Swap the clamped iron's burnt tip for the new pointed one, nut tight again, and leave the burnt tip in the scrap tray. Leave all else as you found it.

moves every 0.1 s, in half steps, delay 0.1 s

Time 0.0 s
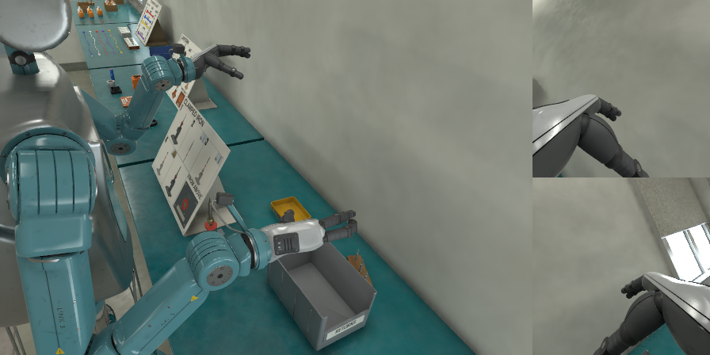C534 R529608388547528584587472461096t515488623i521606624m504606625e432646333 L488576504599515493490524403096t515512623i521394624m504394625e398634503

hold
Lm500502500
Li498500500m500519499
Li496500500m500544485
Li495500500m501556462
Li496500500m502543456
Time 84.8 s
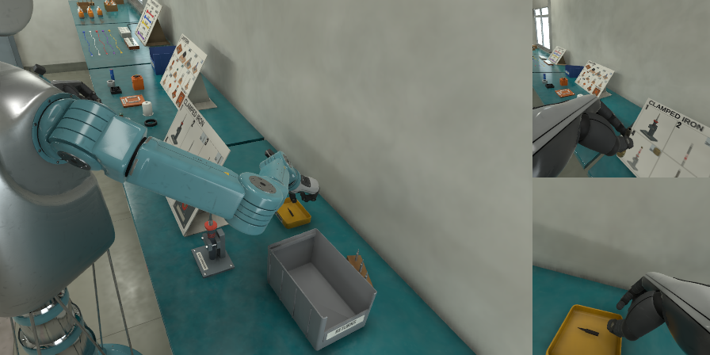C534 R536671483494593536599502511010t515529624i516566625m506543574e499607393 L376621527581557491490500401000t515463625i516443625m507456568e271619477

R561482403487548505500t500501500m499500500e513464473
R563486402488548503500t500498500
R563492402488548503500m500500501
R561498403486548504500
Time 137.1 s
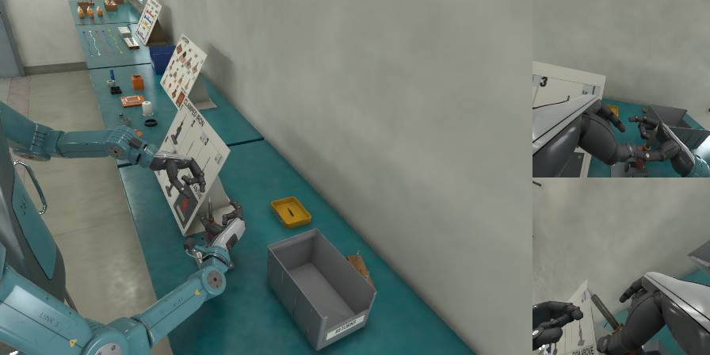C534 R476656449459500591589479540046t516503624i515584626m506543574e436644340 L460645453553558438424500435013t515473624i515434625m507457574e346632485

R479498496t498513500
R496500454t499509500
R518500423t501501501e501504435
R536500446t501495501
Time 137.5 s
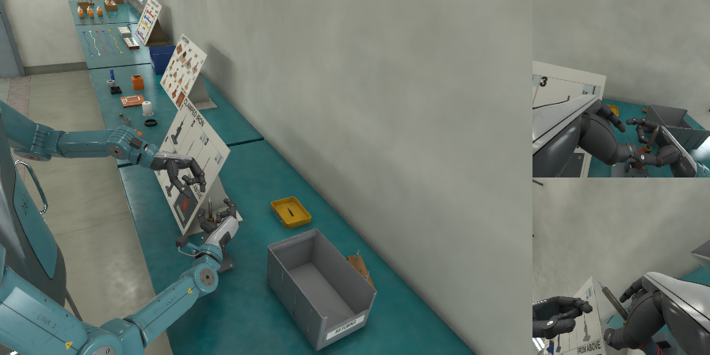C534 R473656448460500591589479540032t513516624i515584626m506543574e433645337 L460645454553558438424500435013t515473624i515434625m507457574e346632485

R541500494t502493501
R526500526t501495500
R508500536
R495500539t498509500
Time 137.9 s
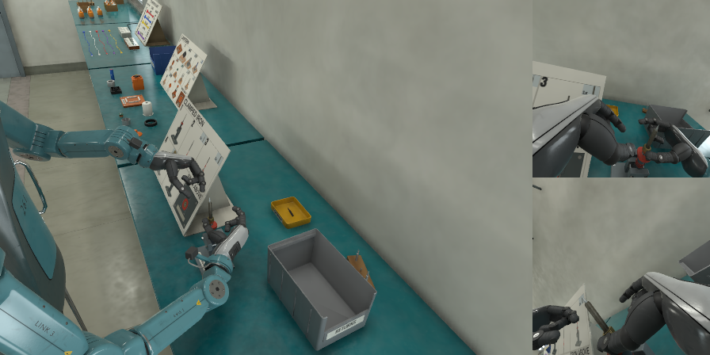C534 R479656443459500591589479540047t517501624i515584626m506543574e437644335 L460645454553558438424500435013t515473624i515434625m507457574e346632485

R488500540t498512500
R486500539t498513500
R484500535t497514500
R481498521t497514500
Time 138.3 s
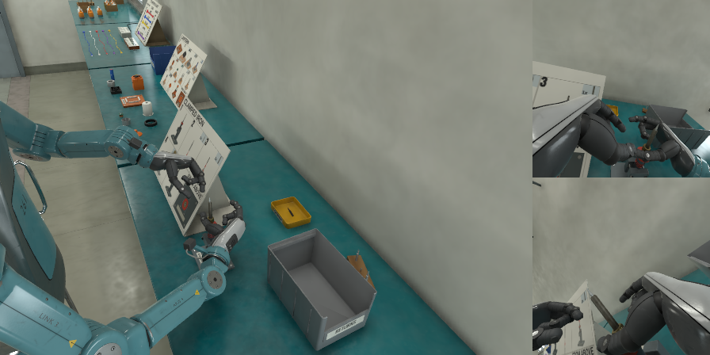C534 R477656449459500591589479540046t517503624i515584626m506543574e435644341 L460645453553558438424500435013t515473624i515434625m507457574e346632485

R480498498t498513501
R496500454t499510501
R515500422t500504501
R534500447t501495500
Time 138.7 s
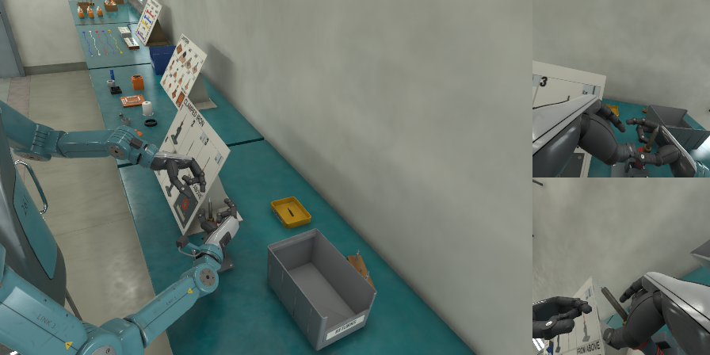C534 R474656448460500592590479539032t514516624i515584626m506543574e433645337 L460645454553558438424500435013t515473624i515434625m507457574e346632485

R541498494t501492500
R529500527t501495500
R508500536
R493500540t498509500
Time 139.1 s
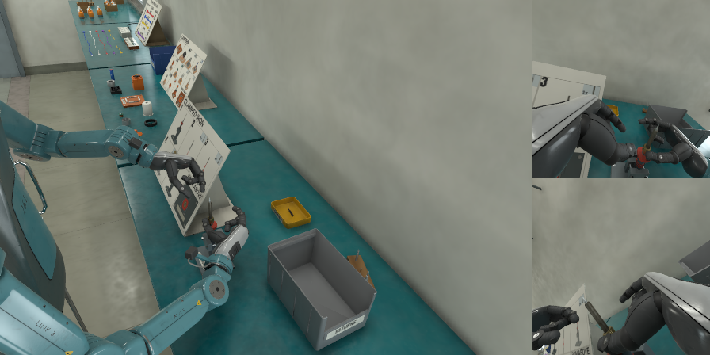C534 R479656443459500591589479540048t517501624i515584626m506543574e437644335 L460645454553558438424500435013t515473624i515434625m507457574e346632485

R488500540t498512500
R486500539t498513500
R484500535t498514500e485502530
R479498522t498514500
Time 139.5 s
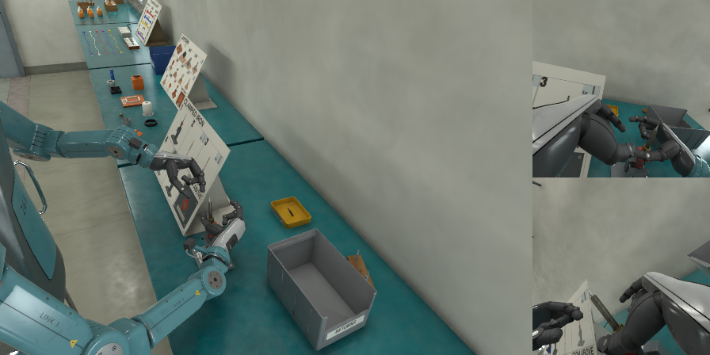C534 R477656449459500591589479540046t517503624i515584626m506543574e436644340 L460645453553558438424500435013t515473624i515434625m507457574e346632485

R480498498t498513500
R496500454
R512500421t499502501
R515500437t501495501
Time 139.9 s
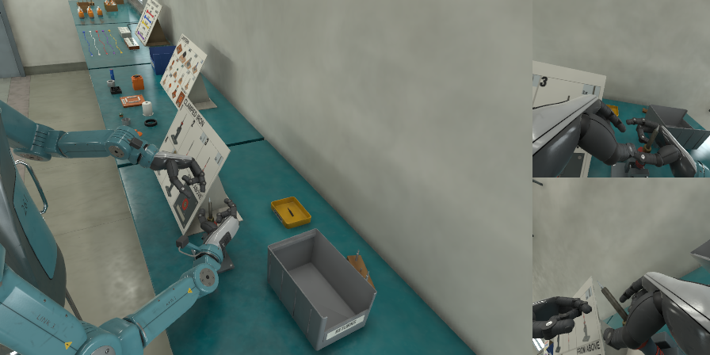C534 R474656448460500591589479539032t514516624i515584626m506543574e433645337 L460645454553558438424500435013t515473624i515434625m507457574e346632485

Rt501493501
Rt501494500
hold
R503500501
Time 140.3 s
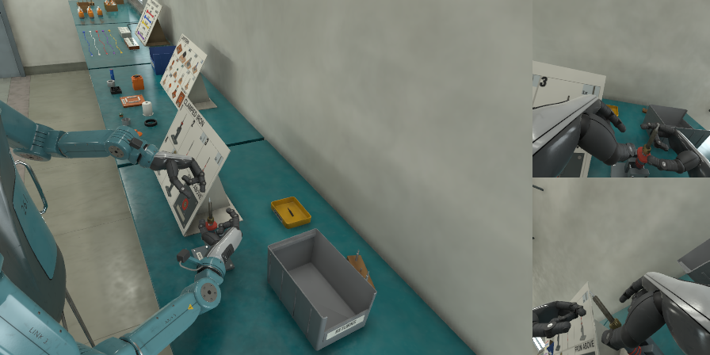C534 R475656440459500591589479540038t515511625i515584626m506543574e434645330 L460645454553558438424500435013t515473624i515434625m507457574e346632485

R521500509
R536500518
R524500527
R506500534
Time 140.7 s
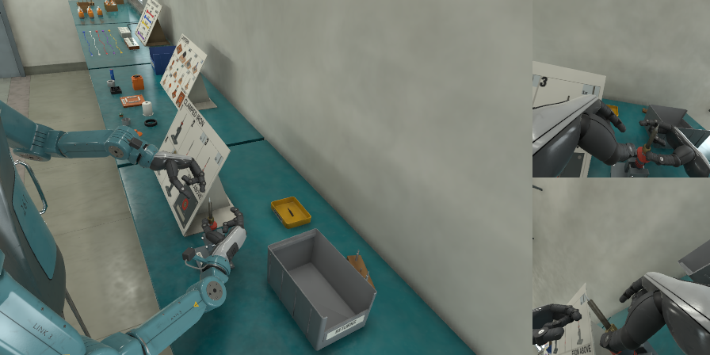C534 R479656442459500591589479540044t516505624i515584626m506543574e436644333 L460645453553558438424500435013t515473624i515434625m507457574e346632485

R494500537t498510501
R489500537t498512500
R487500536t498514500
R486500534t498515500
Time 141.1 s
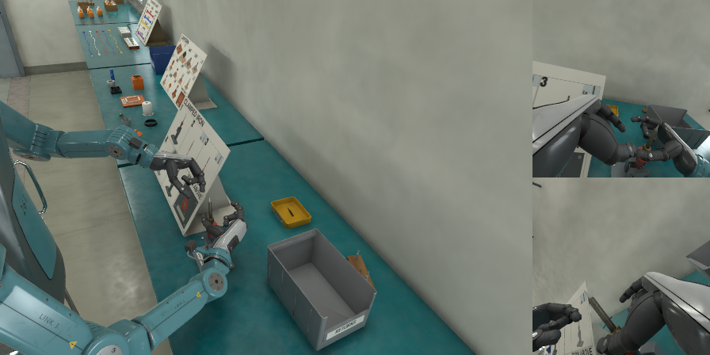C534 R477656448459500591589479540047t516501624i515584626m506543574e436644339 L460645453553558438424500435013t515473624i515434625m507457574e346632485

R482498519t498515501
R481498495t498513501
R497500451t499510500
R517500421e500504433
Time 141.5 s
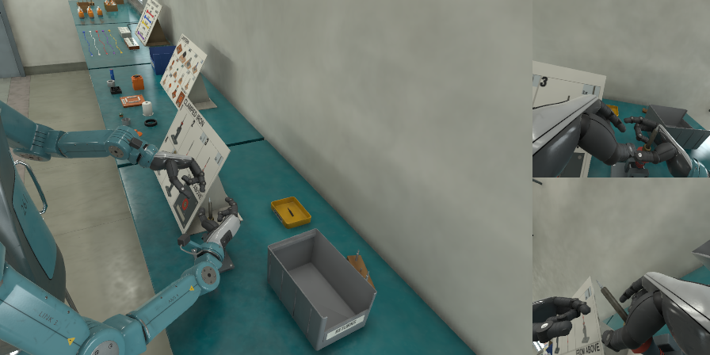C534 R473656451460500592590479539035t514514624i515584626m506543574e434645340 L460645454553558438424500435013t515473624i515434625m507457574e346632485

R536500446t501495500e514496466
R543500495t501492500e525490513
R531500526t500494500
R510500535
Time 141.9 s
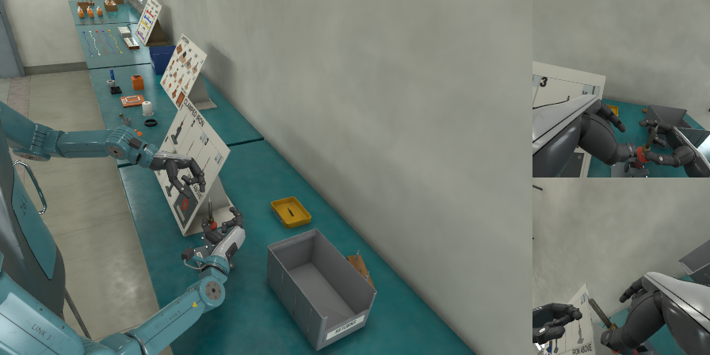C534 R478656441459500591589479540042t516506624i515584626m506543574e436644334 L460645453553558438424500435013t515473624i515434625m507457574e346632485

R497500538t497509501
R490500539t497512500
R488500540t497514500
R485500537t497516500
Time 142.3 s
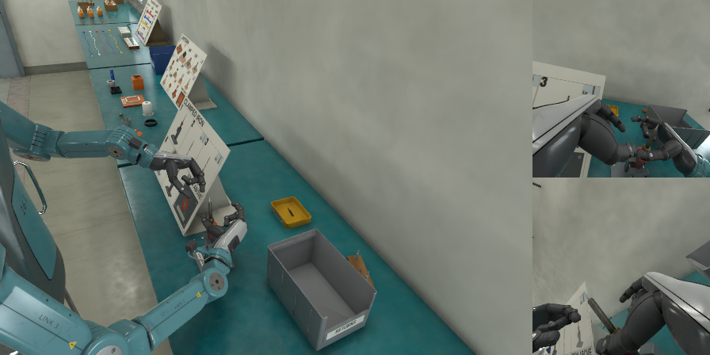C534 R478656448459500591589479540049t517500624i515584626m506543574e436644339 L460645453553558438424500435013t515473624i515434625m507457574e346632485

R481498521t497516500
R479498496t497515501
R495500452
R512500421
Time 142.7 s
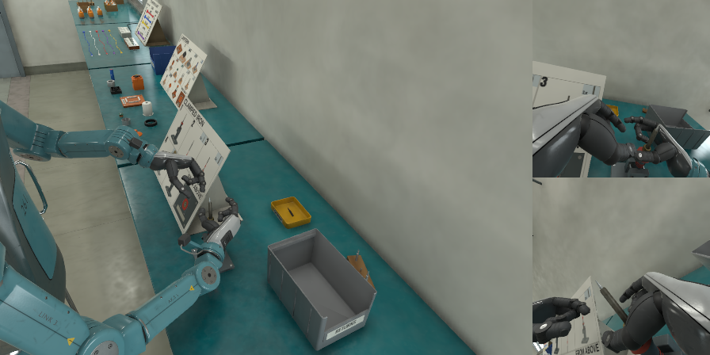C534 R474656451460500592590479539035t514514624i515584626m506543574e433645340 L460645454553558438424500435013t515473624i515434625m507457574e346632485

R515500437t501495500
Rt502492500
R500500500t502492500
hold
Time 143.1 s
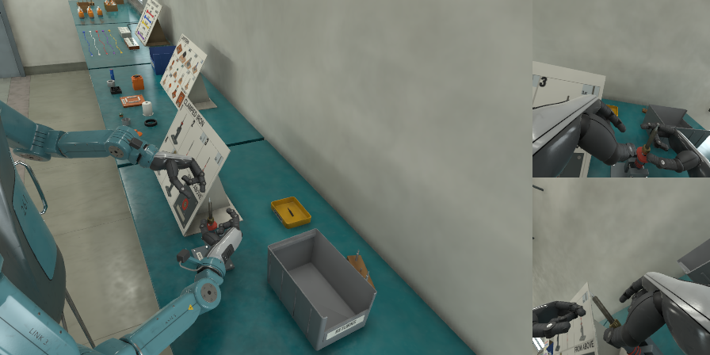C534 R476656440460500591589479540035t514514624i515584626m506543574e434645330 L460645453553558438424500435013t515473624i515434625m507457574e346632485

hold
hold
hold
R519500509
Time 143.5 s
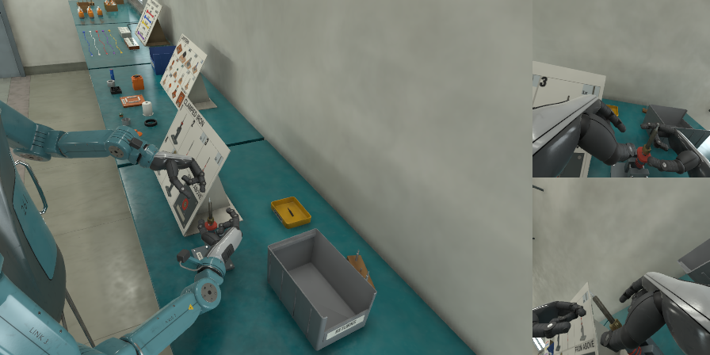C534 R475656440459500591589479540039t515509625i515584626m506543574e434645330 L460645453553558438424500435013t515473624i515434625m507457574e346632485

R536500519
R527500528
R505500533t499505500
R492500538t498511500
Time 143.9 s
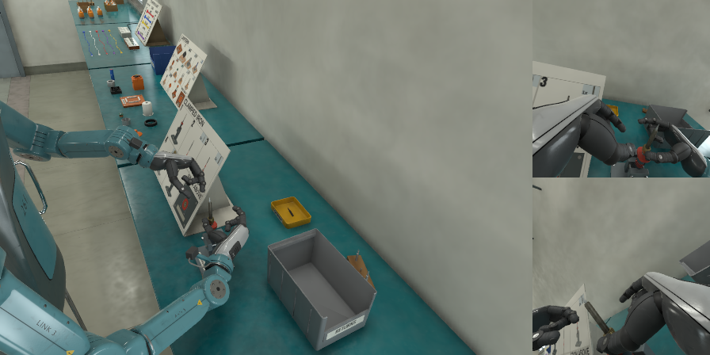C534 R479656443459500591589479540048t517500624i515584626m506543574e437644335 L460645453553558438424500435013t515473624i515434625m507457574e346632485

R489500537t498513500
R489500535t498514500
R485500532t498514501
R482500519t498514501e481506512
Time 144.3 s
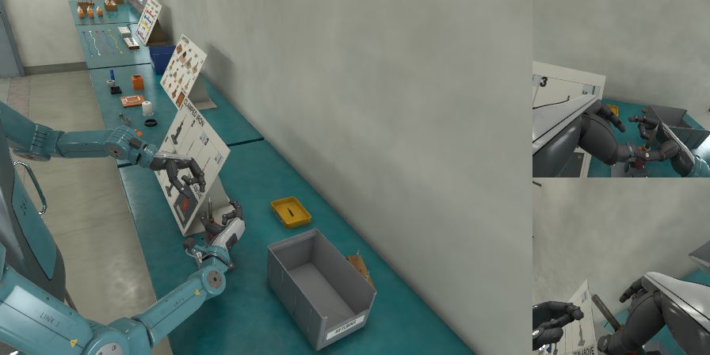C534 R476656450459500591589479540045t517503624i515584626m506543574e436644340 L460645453553558438424500435013t515473624i515434625m507457574e346632485

R481500495t498513501e479508487
R498498453e492508451
R517500421e505502430
R538500445t500495500e519494462
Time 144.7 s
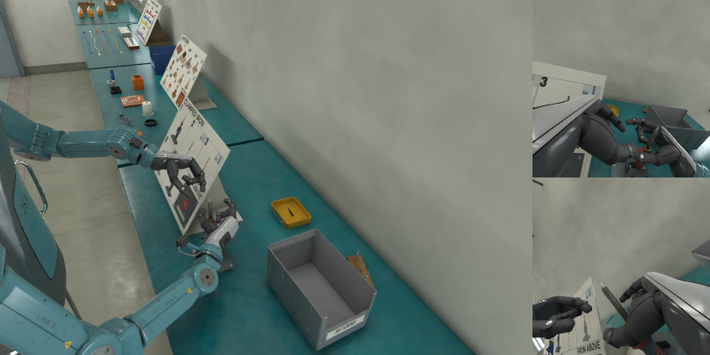C534 R473656448460500592589479539032t514517625i515584626m506543574e433645337 L460645454553558438424500435013t515473624i515434625m507457574e346632485

R543498495t501492500e526488511
R531500526t501495500
R510500535t500503500
R496500536t498510500
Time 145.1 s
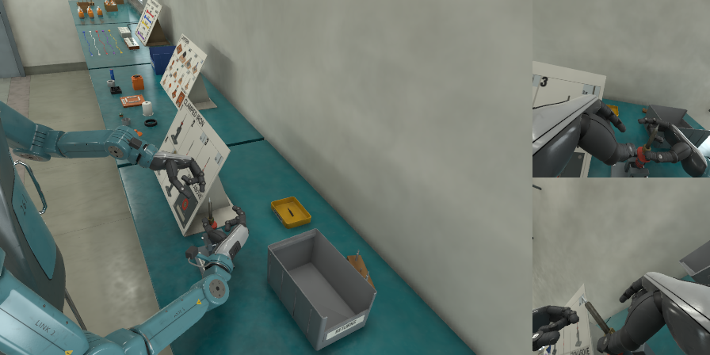C534 R480656443459500591589479540049t517500624i515584626m506543574e437644335 L460645454553558438424500435013t515473624i515434625m507457574e346632485

R490500539t498514500
R488500538t497515500
R485500537t497515500
R479498522t497515500
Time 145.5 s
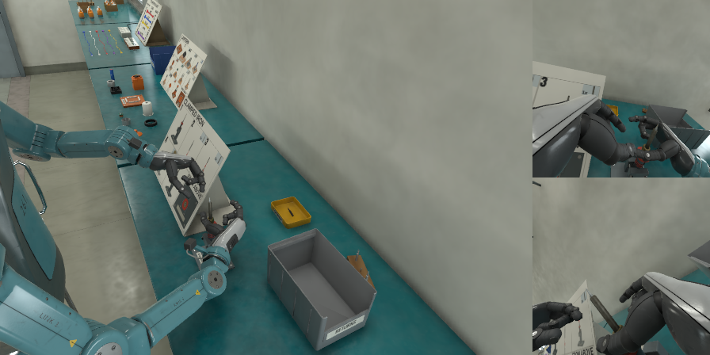C534 R477656449459500591589479540046t517502624i515584626m506543574e436644341 L460645453553558438424500435013t515473624i515434625m507457574e346632485

R477498497t497515500
R495500452
R514500420t500503501
R515500437t501494501
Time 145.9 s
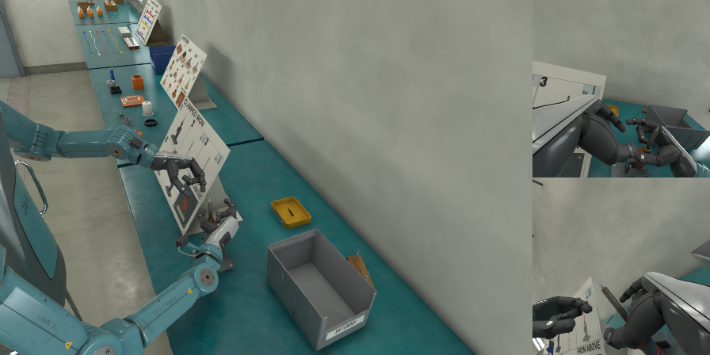C534 R473656448460500591590479539031t514517624i515584626m506543574e433645337 L460645454553558438424500435013t515473624i515434625m507457574e346632485

Rt501492501
R500500500t501493500
hold
hold
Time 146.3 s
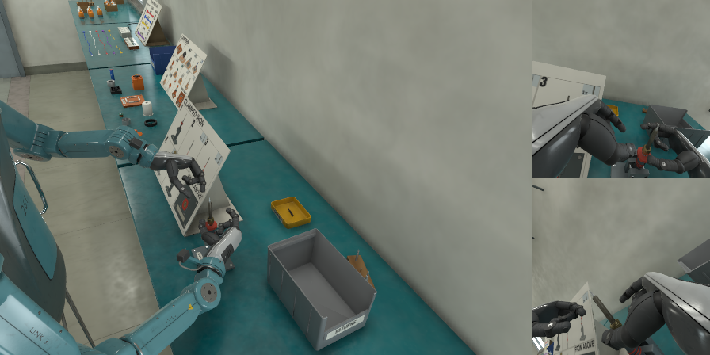C534 R475656440459500591589479540037t515511625i515584626m506543574e434645330 L460645454553558438424500435013t515473624i515434625m507457574e346632485

hold
hold
R522500510
R538500519
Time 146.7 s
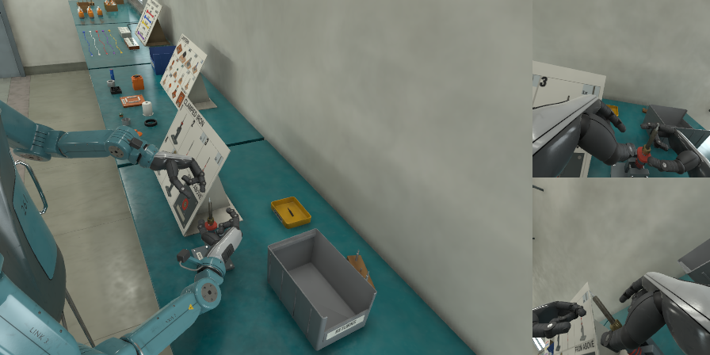C534 R475656440459500591589479540039t515509624i515584626m506543574e434645330 L460645454553558438424500435013t515473624i515434625m507457574e346632485

R528500530
R508500534t499506500
R494500537t498511501
R492500538t497513500
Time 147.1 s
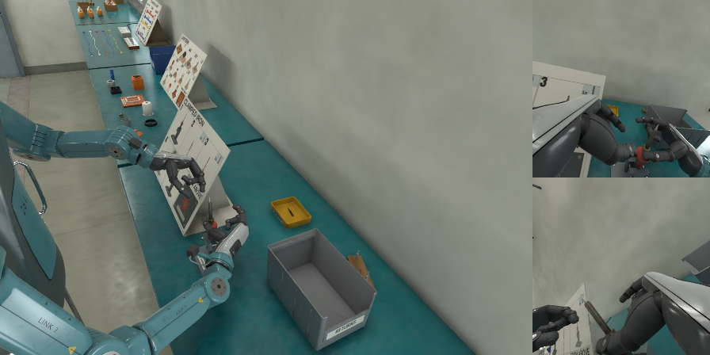C534 R479656445459500591589479540049t517500624i515584626m506543574e437644337 L460645453553558438424500435013t515473624i515434625m507457574e346632485

R489500537t498515500
R486498534t497517500
R479498522t497517500e479506513
R478500499t498516501e476510489
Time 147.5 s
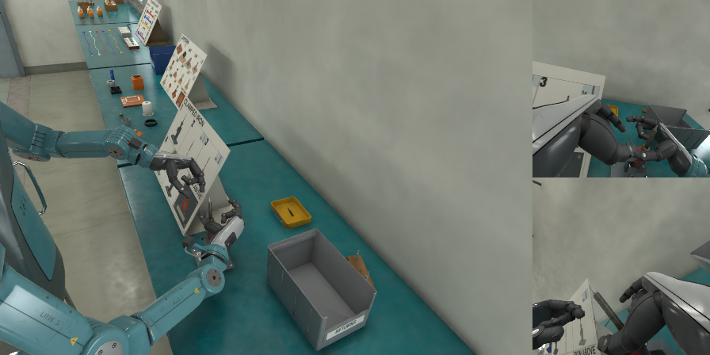C534 R476656451459500591589479540044t516504623i515584626m506543574e436644341 L460645453553558438424500435013t515473624i515434625m507457574e346632485

R495500452e489508453
R513500418t499505500e501504426
R516498435t501494500e505500446
Rt501491500
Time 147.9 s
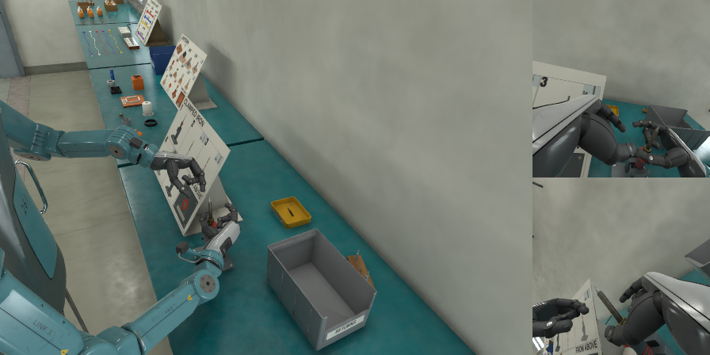C534 R475656443460500592590479539029t514519624i515584626m506543574e433645333 L460645454553558438424500435013t515473624i515434625m507457574e346631485

Rt501491500
hold
Rt500498500
hold
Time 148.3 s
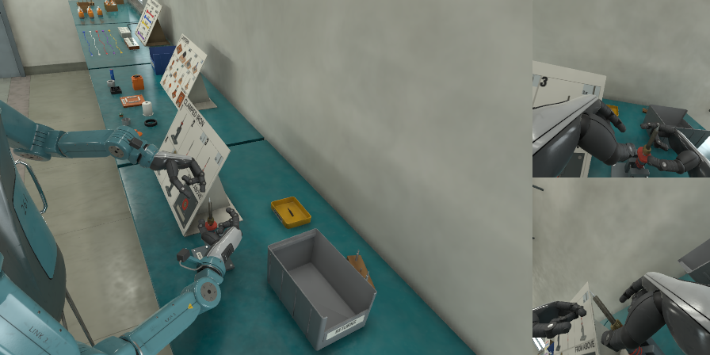C534 R475656440459500591589479540039t515510624i515584626m506543574e434645331 L460645454553558438424500435013t515473624i515434625m507457574e346632485

hold
R509498481 L485496511500496500500t500504500i500496500
R519494457498500501500 L468490522500494500500
R521484432495504504500 L457486531500492500500
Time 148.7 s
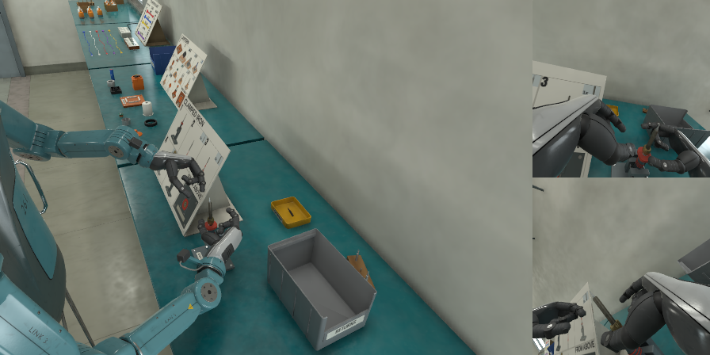C534 R476656439459500591589479540039t515509624i515584626m506543574e434645329 L459645454554558439425500434014t515474624i515433625m507457574e345631485

R520474418494506507500 L453484533500490500500
R516464409492510512500 L449484534500490500500
R514456403487514516500 L451484534500490500500
R509454407487514514500 L460488530500492500500
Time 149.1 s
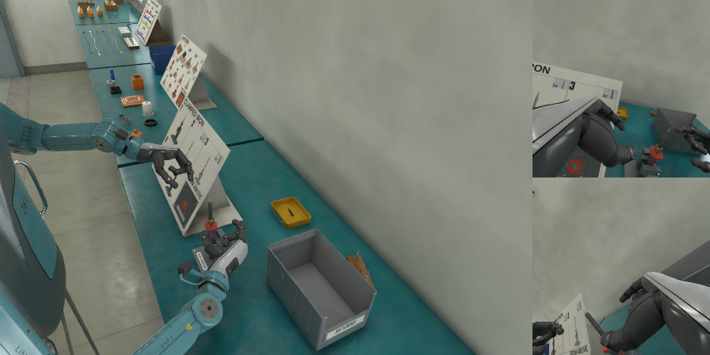C534 R481651422464503593592486536039t515510624i515584626m506543574e436641311 L450642461558558442430500429018t515477624i515430625m507457574e334628488

R507458414488512514500 L471490523500494500500
R506468437492508512500 L484494513
R504478457495506509500
R502488480497504503500
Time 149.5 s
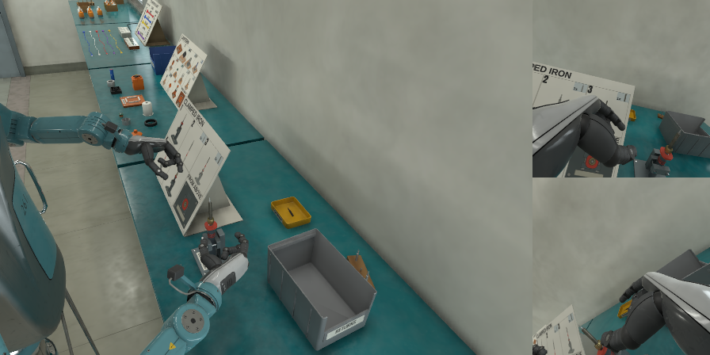C534 R482642405471508596596498529039t515510624i515584626m506543574e438630290 L443639466560558445433500426019t515477624i515430625m507457574e327624489

hold
hold
hold
hold
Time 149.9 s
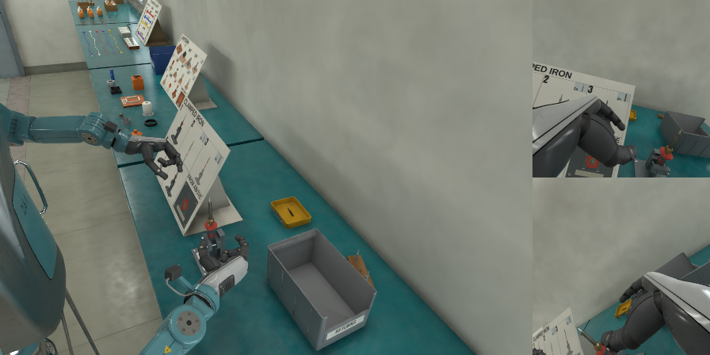C534 R483641402473509596596500527039t515510624i515584626m506543574e438628287 L443639466560558445433500426019t515477624i515430625m507457574e327624489

hold
hold
hold
hold
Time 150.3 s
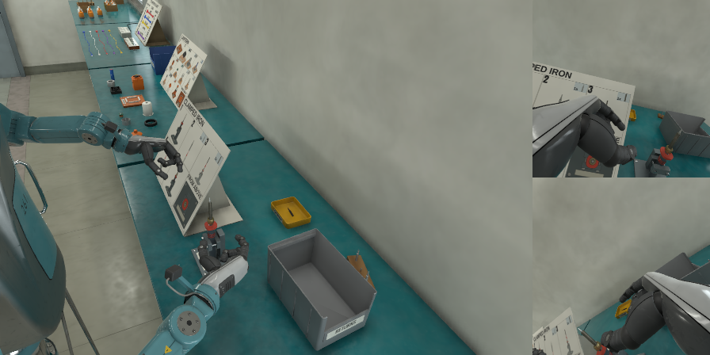C534 R483641402473509596596500527039t515510624i515584626m506543574e438628287 L443639466560558445433500426019t515477624i515430625m507457574e327624489

hold
